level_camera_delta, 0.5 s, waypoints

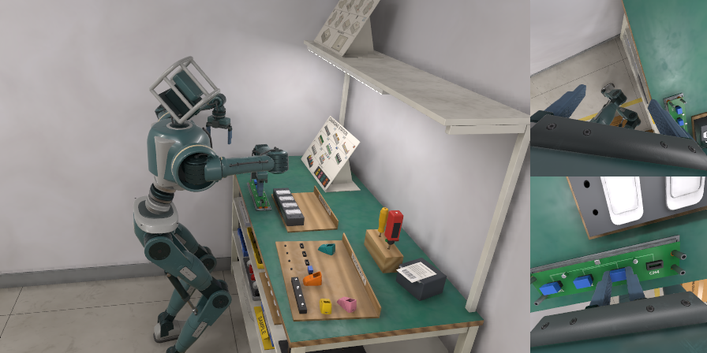R 22 956 1876, 0 100 0, 18 0 -98, 25. L -198 814 2172, 1 100 0, 91 -1 -41, 110. Base. Camera 997, 2 42 91, 100 -5 0

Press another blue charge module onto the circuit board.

R500500500500500501510 L521494473500500500500 B500500500
